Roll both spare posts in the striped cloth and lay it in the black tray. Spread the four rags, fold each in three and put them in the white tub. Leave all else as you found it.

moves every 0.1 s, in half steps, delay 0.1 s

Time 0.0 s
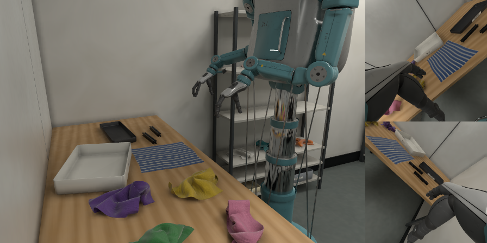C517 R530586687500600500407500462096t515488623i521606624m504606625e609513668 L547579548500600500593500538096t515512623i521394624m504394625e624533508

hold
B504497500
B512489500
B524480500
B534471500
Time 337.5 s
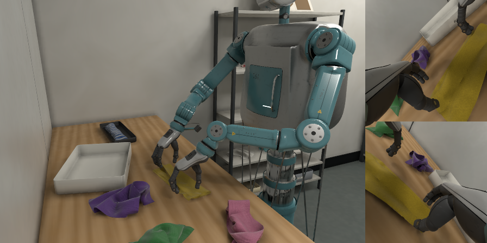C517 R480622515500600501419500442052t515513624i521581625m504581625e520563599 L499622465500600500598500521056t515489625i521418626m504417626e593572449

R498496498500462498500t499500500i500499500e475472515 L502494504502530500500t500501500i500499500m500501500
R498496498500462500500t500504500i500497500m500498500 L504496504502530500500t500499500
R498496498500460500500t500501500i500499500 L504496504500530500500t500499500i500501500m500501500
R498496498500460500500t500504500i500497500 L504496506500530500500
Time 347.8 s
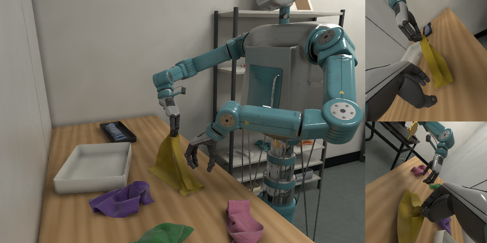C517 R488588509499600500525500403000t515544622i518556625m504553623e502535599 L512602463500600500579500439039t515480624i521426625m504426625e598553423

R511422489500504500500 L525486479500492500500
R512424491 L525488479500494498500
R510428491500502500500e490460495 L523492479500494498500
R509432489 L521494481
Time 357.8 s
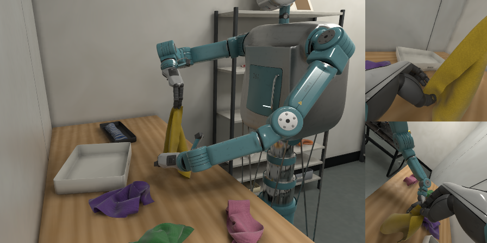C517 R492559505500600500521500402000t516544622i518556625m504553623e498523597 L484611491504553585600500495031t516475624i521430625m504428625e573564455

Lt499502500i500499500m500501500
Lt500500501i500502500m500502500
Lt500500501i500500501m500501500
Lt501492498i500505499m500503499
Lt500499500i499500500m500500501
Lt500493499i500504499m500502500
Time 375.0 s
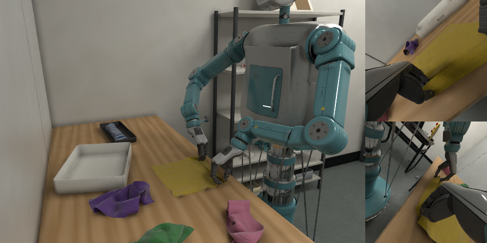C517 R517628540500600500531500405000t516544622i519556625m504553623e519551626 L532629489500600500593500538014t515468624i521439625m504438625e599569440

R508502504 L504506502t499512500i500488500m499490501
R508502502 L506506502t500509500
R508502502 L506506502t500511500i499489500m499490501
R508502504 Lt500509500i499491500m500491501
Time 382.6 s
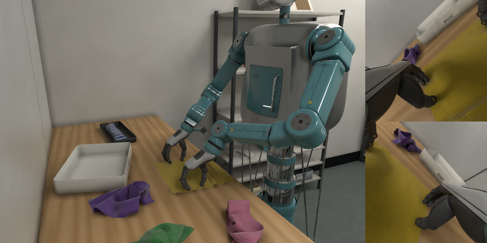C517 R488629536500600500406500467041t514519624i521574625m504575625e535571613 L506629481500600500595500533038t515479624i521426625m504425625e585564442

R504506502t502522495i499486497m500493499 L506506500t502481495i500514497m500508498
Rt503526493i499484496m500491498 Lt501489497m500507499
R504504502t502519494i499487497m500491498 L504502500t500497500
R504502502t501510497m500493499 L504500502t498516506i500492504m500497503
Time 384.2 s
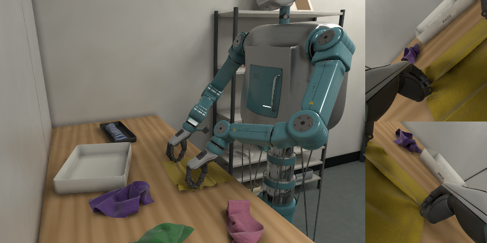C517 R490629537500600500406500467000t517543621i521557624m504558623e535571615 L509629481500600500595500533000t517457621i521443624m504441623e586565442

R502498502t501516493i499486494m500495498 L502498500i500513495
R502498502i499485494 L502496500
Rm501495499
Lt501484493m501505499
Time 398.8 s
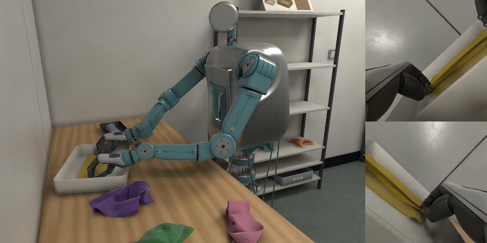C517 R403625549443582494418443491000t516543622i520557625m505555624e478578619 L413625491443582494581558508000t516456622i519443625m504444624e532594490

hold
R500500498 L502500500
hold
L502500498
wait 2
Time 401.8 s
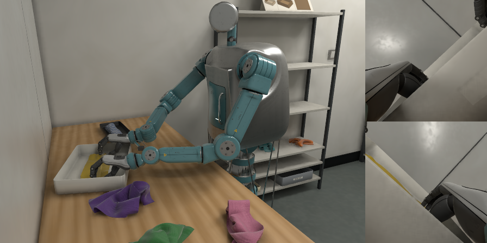C517 R406626549437578494423437492016t515532623i521563625m504564625e480580619 L415626491437578493577563508014t515466624i521437626m504437625e536597492

R512490501503500480500t500486501i500504500m500503500e487486515 L510488501501500480500t500512501i500496500m500496500
R512484501503500476500t500486501i500504500m500504500e483480515 L510482501503500476500t500509501i500498500e492484456
R508474502503500474500t500489501 L508472502503500474500i500496500m500496500e484478455
R506464502503500474500t500496500i500503500m500504500 L506462500503500474500t500499500
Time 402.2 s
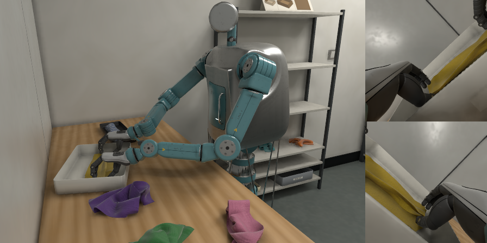C517 R408624549448585495415448491033t515519624i521567625m504567625e478577621 L418624491448585494585553509029t515477625i521434626m504434626e535595486

R504452500503500472500t500505500 L506454502503500474500t500499500i500496500m500496500
R504448500503500472500i500503500m500503500 L504448502503500474500
R502446500503500476500t500506500 L502446500503500476500i500497500m500497500
R500452500503500480500 L500450500503500480500
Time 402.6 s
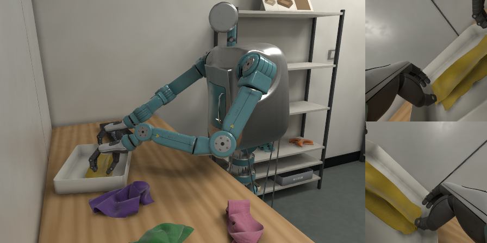C517 R410615550466594496407465490037t515519624i521570625m504571625e474572623 L420615491465593496593536510033t515478625i521430626m504430626e529590480

R500468500 L500468500501500488500
L500488500502500494500
hold
hold
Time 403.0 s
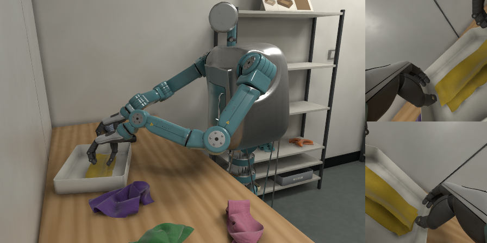C517 R410609550474597497404474490035t515522624i521572625m504572625e471568623 L420609491474597497596526510035t515478625i521428626m504428626e525586478

R500498498
R500488498e516508493 L500488500e502490506
R500470498e535512484 L500470500500500502500e503476514
R502456502e547508478 L500452500e503462520
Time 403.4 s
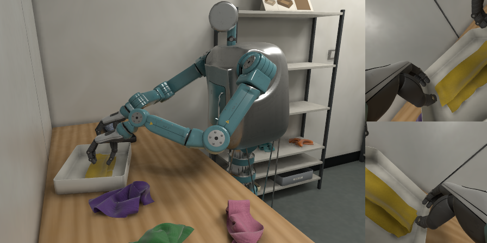C517 R410607549474597497404474490035t515522624i521572625m504572625e472569623 L420607491474597497596526510035t515478625i521428626m504428626e524585478

R502448502e547500474 L502446502e501456520
R500450502e541490474 L500450500e501456518
R500456500e537484474 L500458500e501456516
R500462500e539482472 L500462500e503456518
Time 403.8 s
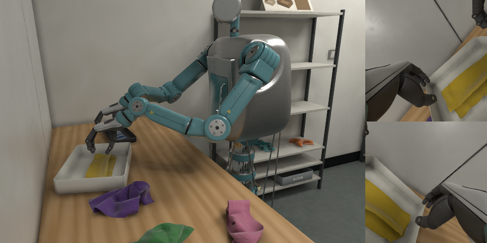C517 R410596550474597497404474490035t515522624i521572625m504572625e481568618 L420596491474596497596527510035t515478625i521428626m504428626e525576482

R500470500e540482470 L500470500e505456518
Re538492470 L500486500e503472516
R500500500 Le501490510
hold
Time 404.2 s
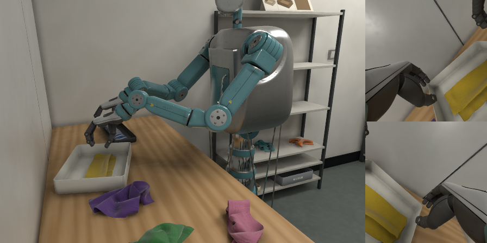C517 R410591550474597497404474490035t515522624i521572625m504572625e489565612 L420591492474596497596526510035t515478625i521428626m504428626e526568486

R498500500500500500500
L500498500500500500500
hold
B499502501
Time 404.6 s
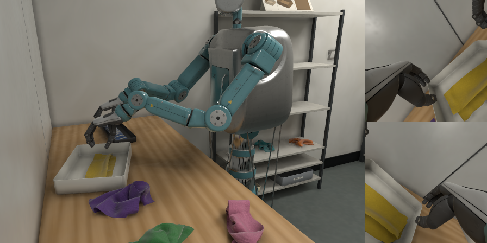C517 R410591550474597497404474490035t515522624i521572625m504572625e490566611 L420591491474596497596526510035t515478625i521428626m504428626e526568486

B494510505
R502498498 B486521510
L504498496500500500500 B477533516
B471541521
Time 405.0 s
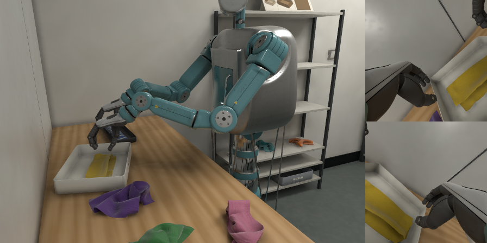C517 R416592542475597497404474488035t515522624i521572625m504572625e493566607 L427591484474597496596526512035t515478625i521428626m504428626e531568482

B468547523
B467548524
B469546523
B472540520
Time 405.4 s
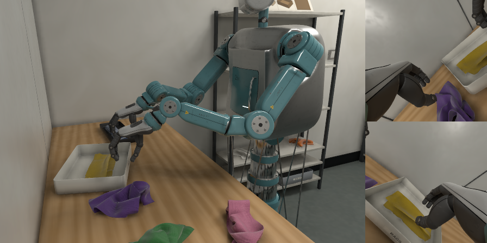C517 R437591515475597495405474481035t515522624i521572625m504572625e509566586 L452591458474597495595526519035t515478625i521428626m504428626e555568464

B478532516
B486521511
B494509505
hold
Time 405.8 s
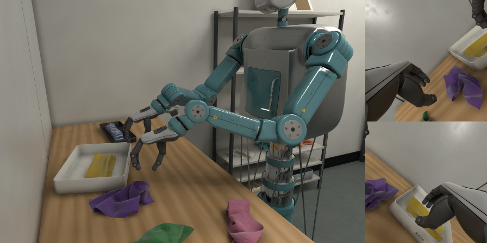C517 R451591500475597494406474477035t515522624i521572625m504572625e521566571 L468591443474596494594526523035t515478625i521428626m504428626e573568452

hold
hold
hold
hold
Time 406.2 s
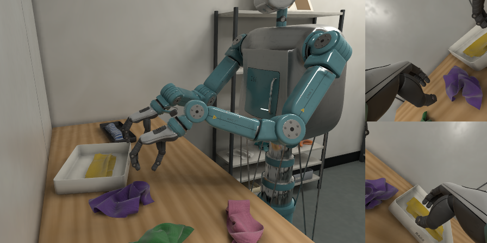C517 R451591500475597494406474477035t515522624i521572625m504572625e521566571 L468591443475597494594526523035t515478625i521428626m504428626e574568452

hold
R507502514498496496500 L500506504500508502500e507496484
R513502527494490492500i500501500e494508544 L500512508500518504500e512492467
R518504539491486488500e487506565 L501518510500524504500
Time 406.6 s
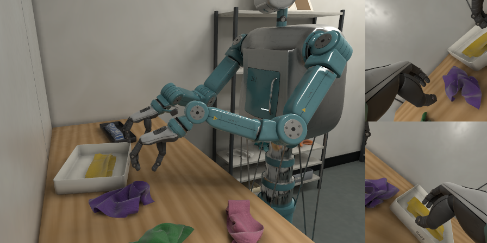C517 R452591501477597492406476476035t515522624i521572625m504572625e521566572 L468592444474596494594527519035t515478625i521428626m504428626e574568451

R520508543491486484500t500499500m500501500e490506569 L501520512502528504500
R522508545491484484500 L501522514502532506500
R524508547489482483500 L501522512502534506500i500501500m500501500
R525508551489482483500 L501524512502534506500
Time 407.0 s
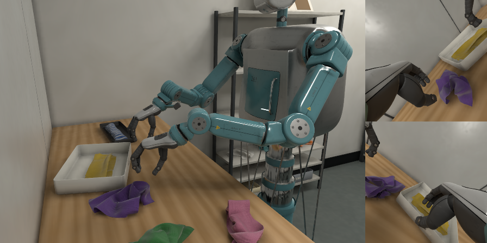C517 R456593509486598485407482468037t515521624i521573625m504573625e520568586 L468596446470596500596530502035t515478625i521428626m504428626e577567445

R525508553489482483500t500499500i500501500m500501500 L499524516502534506500
R525508553489482483500 L501526516502534506500
R525508551487482483500 L501524514502536508500t500499500
R525508551489482483500 L501524514500536508500
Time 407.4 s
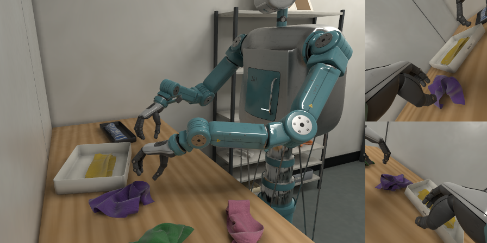C517 R463595520502597475411491456038t515520624i521573625m504574625e522569600 L468601450467594510591534477034t515478625i521429626m504429626e577564441

R525508549489482483500 L499522512500534506500
R522508547489482483500 L499520514502532506500
R520508543489484485500t500499500i500501500m500501500 L499520514502530506500i500501500
R520506537491486486500 L499518512500526504500
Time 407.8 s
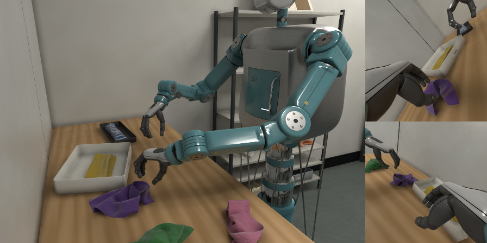C517 R468596530517593469417497445039t515520624i521574625m504574625e524567613 L468606453466592519581539457033t515477625i521429626m504429626e572561442

R516504531493488488500 L499514510500522504500
R509504520 L500508506500514502500
L500504502
hold
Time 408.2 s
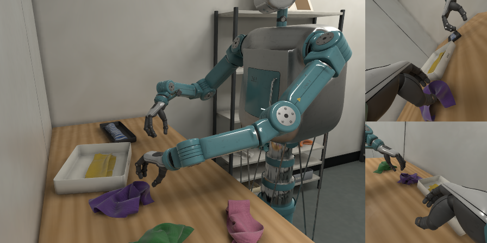C517 R471597535525591466420500440040t515519624i521574625m504575625e526566619 L468608455467591524574541447033t515477625i521430626m504429626e566558446

hold
hold
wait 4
L494508502
L492518504
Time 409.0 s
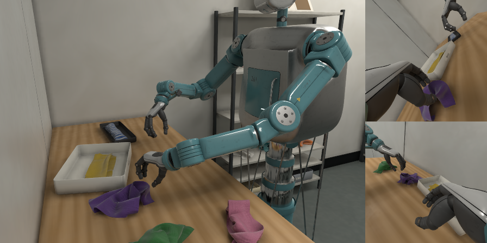C517 R471597535525591467420500440040t515519624i521574625m504575625e526566619 L468609455467592524574540446033t515477625i521430626m504429626e566558446

L488526509
L488530507
L490526507e442442531
L496516508e457452522
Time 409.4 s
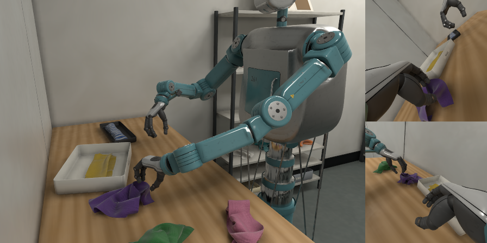C517 R472597535525591467420500440040t515519624i521574625m504575625e526566619 L466613456467591524574541446033t515477625i521430626m504429626e560553450

L500506506500500500500e481476511
hold
hold
R500500500
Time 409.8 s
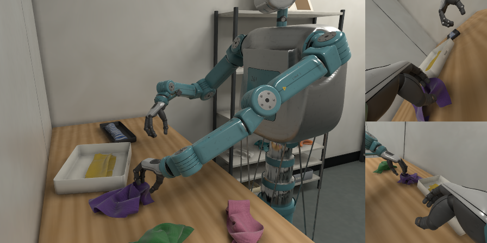C517 R472597535525591467420500440040t515519624i521574625m504575625e526566619 L466615457467591524574541446033t515477625i521430626m504429626e554547453

hold
L498502498498498500500t500495500i500505500m500504500e508510498
L496510498496494504500t500489500i500506500m500510500e530542492
L498514502494492508500t500495499i500503499m500502499e550566491
L500516508495492510500t500499500i500501500m500501500
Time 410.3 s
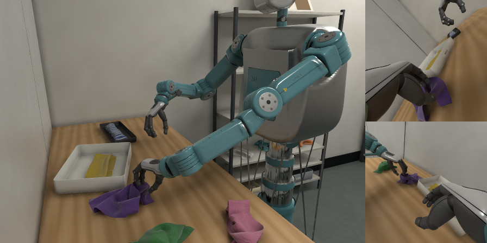C517 R471597535525591467420500440040t515519624i521574625m504575625e526566619 L465616457466591522575541447025t515473625i521434626m504433626e556550453

L496512504495490510500t500501500m500499500
L496514504495490510500t500502500i500499500m500499500
L496512502494490508500t500504500i500497500m500497500
L500510502496494506500t500505500i500495500m500496500
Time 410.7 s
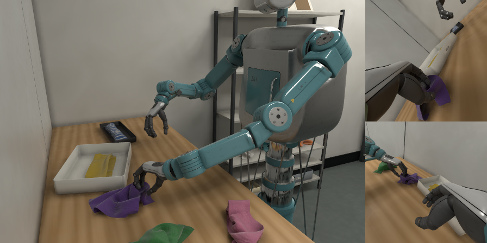C517 R472597535525591467420500440040t515519624i521574625m504575625e526566619 L464619458458589516575544450022t515471625i521434625m504434625e564560453

Li500496500
hold
Lt500499500i500502500m500502500
Lt500498500
Lt500496500i500503500m500504500
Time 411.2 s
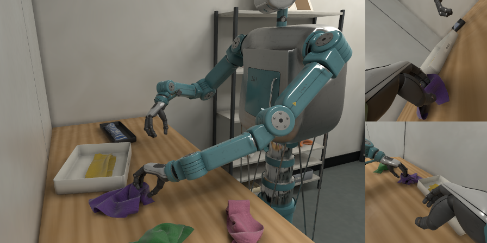C517 R472597535525591467420500440040t515519624i521574625m504575625e526566619 L464620458455589513575545452029t515475625i521431625m504431625e566562453

Lt500496499m500501499
Lt500499500m500501500
Lt500497500i500502500m500501500
Lt500492498i500505498m500503499
Lt499500500i500501500m500501500
Lt500501500i500501500m500501500
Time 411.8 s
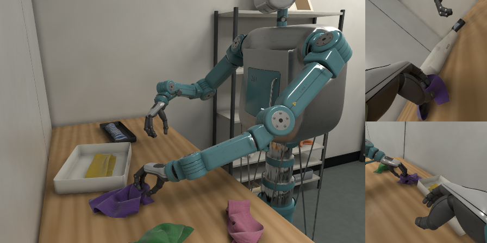C517 R472597535525591467420500440040t515519624i521574625m504575625e526566619 L464620458456589514575545452017t515468624i521436624m504435625e566562453

Lt501495499i500503500m500502500
Lt502484495i500510497m500505498
Lt502479493i500512496m500506498
Lt502482493i499512496m500507498
Lt501486495
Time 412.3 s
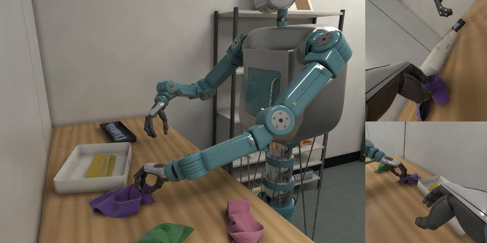C517 R472597535525591467420500440040t515519624i521574625m504575625e526566619 L464620458456589514575545452003t516459621i521442623m504439623e566562453

Lt502486494i499510496
Lt502485494i500511496m500504499
Lt502484493i500512496m500505498
hold
Li499513495m500505498
Lt502483493
Li499514495
Lm501505498
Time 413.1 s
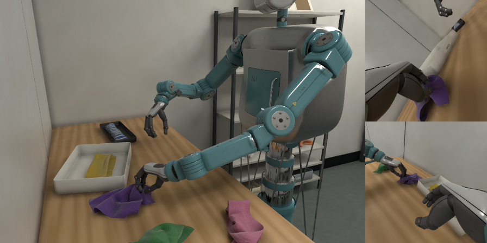C517 R472597535525591467420500440040t515519624i521574625m504575625e526566619 L464620458456589514575545452001t516458622i520442624m504443623e566562453

hold
L500498500t502482492m501506498
L500484498500498498500
L502466498498496496500
L506452500498492494500i500515494
L508444504500492494500
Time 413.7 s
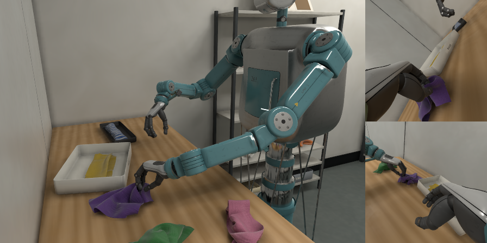C517 R471597535525591467420500440040t515519624i521574625m504575625e526566619 L464618458456589513576544452001t516458622i520442624m505444624e568563451

L510436505500490494500t502481492
L510432505500490494500
L510428505500488494500
L510424505500488492500m500506498
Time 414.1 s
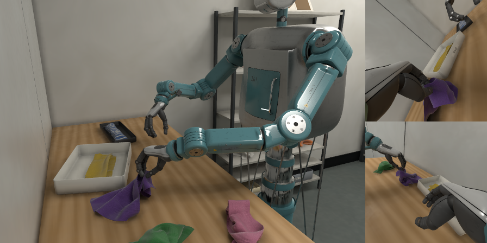C517 R472597535525591467420500440040t515519624i521574625m504575625e526566619 L466604458460591508581540457001t516458622i520442624m505443624e575564444

L513420509500486492500
L515418511500482492500
L515416513500478492500t502480491
L515412517499476490500i500515494
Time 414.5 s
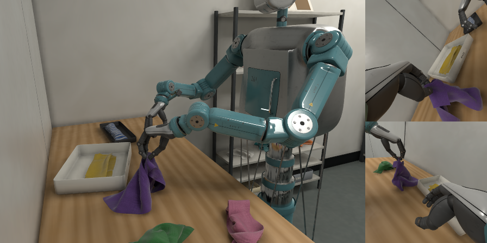C517 R472597535525591467420500440040t515519624i521574625m504575625e526566619 L469588460464593503587535465000t516458622i520442624m504444624e577563440

L517412521499476490500
L519416523500476492500
L521422523500478492500m500506497
L521428527502478492500
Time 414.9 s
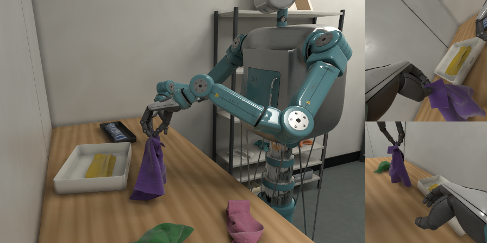C517 R472597535525591467420500440040t515519624i521574625m504575625e526566619 L472572463469595498593530479000t515458623i520442624m504444624e573560441

L524434531504478492500
L526440533506476494500i500515494e469480514
L528444535506478496500
L528448539506478498500e471478516
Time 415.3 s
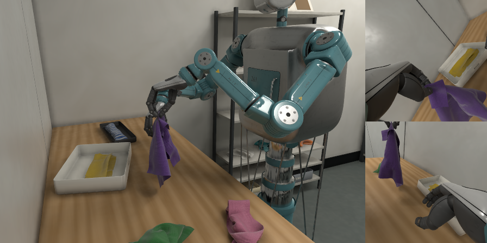C517 R472597535525591467420500440040t515519624i521574625m504575625e526566619 L478556469475597495597525497000t515459623i520442624m504444624e567557444

L528454539506480498500i499515494e472468503
L528460539506482496500e472456493
L526466537504484496500e474454491
L524470535504484498500e474458497
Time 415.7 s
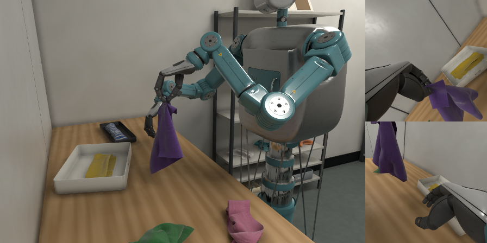C517 R472597535525591467420500440040t515519624i521574625m504575625e526566619 L484546477478597495597523513000t515459623i521443624m504444624e561550445

L517480523504488498500e482472501
L509490512
L502498502
hold
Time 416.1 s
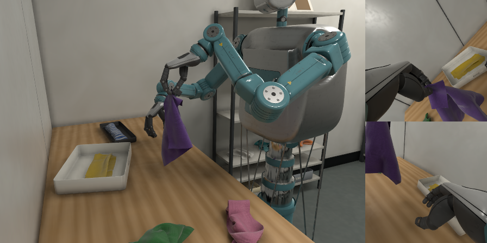C517 R472597535525591467420500440040t515519624i521574625m504575625e526566619 L488542482480598495595521521001t515459623i521443624m504444624e557545444

hold
hold
hold
hold
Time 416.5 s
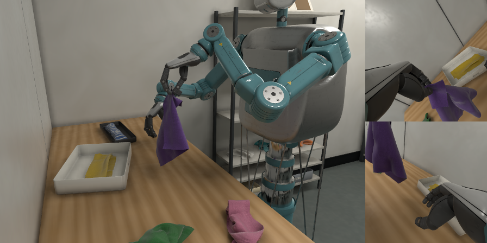C517 R472597535525591467420500440040t515519624i521574625m504575625e526566619 L488542482480598496596521521001t515459623i521443624m504444624e557545444

hold
hold
hold
hold
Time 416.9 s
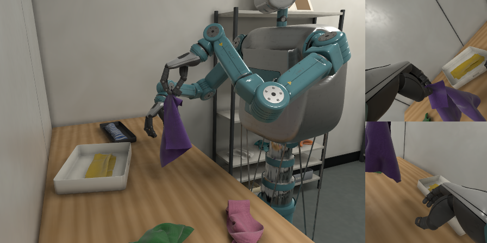C517 R472597535525591467420500440040t515519624i521574625m504575625e526566619 L488542482480598496596521521001t515459623i521443624m504444624e557545444

hold
hold
hold
hold
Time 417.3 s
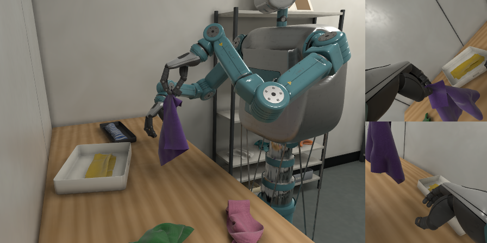C517 R472597535525591467420500440040t515519624i521574625m504575625e526566619 L488542482480598496596521521001t515459623i521443624m504444624e557545444

hold
hold
hold
hold
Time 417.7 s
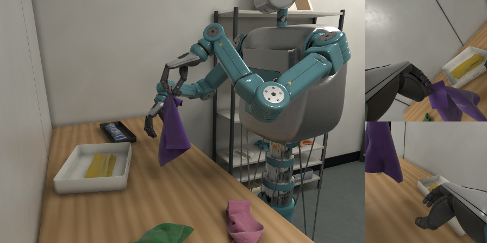C517 R472597535525591467420500440040t515519624i521574625m504575625e526566619 L488542482480598496596521521001t515459623i521443624m504444624e557545444

hold
hold
hold
hold
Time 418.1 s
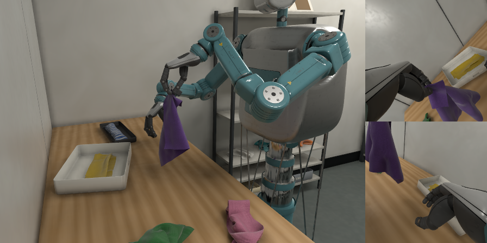C517 R472597535525591467420500440040t515519624i521574625m504575625e526566619 L488542482480598496596521521001t515459623i521443624m504444624e557545444

hold
hold
hold
hold
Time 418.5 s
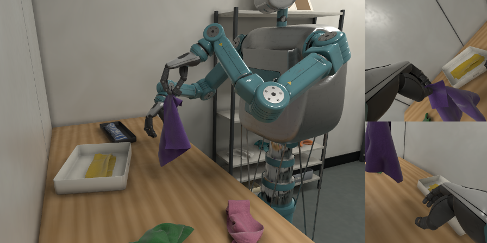C517 R472597535525591467420500440040t515519624i521574625m504575625e526566619 L488542482480598496596521521001t515459623i521443624m504444624e557545444

hold
hold
hold
hold
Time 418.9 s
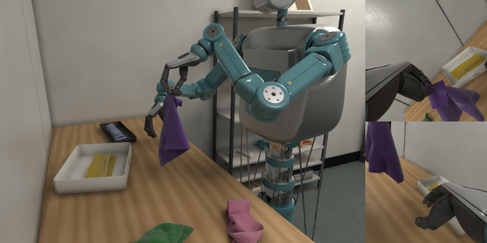C517 R472597535525591467420500440040t515519624i521574625m504575625e526566619 L488542482480598496596521521001t515459623i521443624m504444624e557545444

hold
hold
hold
hold
